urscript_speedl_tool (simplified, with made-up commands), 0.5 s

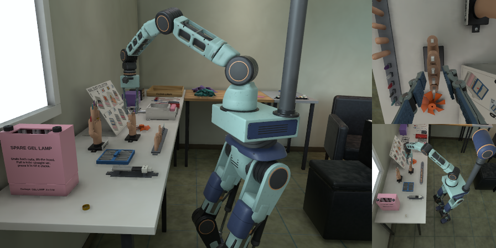R -287 314 1383, 0 100 0, -98 0 -19, 38. Base. Camera 1255, 0 27 96, 100 -1 0

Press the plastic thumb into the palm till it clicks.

speedl(in_tool([0.004, -0.004, -0.075, 0.00, -0.01, -0.69]), a=5)
rq_move(185)
set_base([0.000, 0.000, 0.000])
